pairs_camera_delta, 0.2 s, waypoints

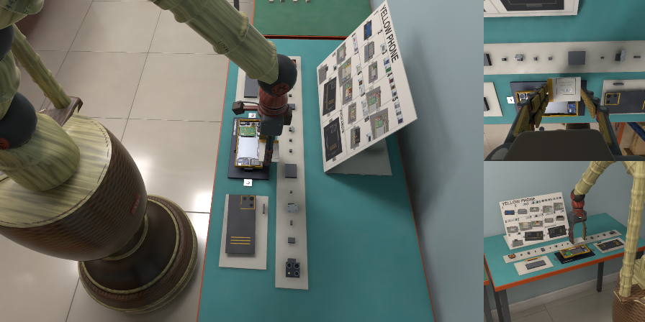R 71 -37 897, 0 50 87, -4 86 -50, 71. Base. Camera 835, -3 -50 -86

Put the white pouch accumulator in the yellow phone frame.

position x=-40 y=-19 z=+17 rotation rx=+0.2 ry=-1.7 rz=+2.1 grip=-6 | base forward=+0 left=+0 turn_left=+0.0
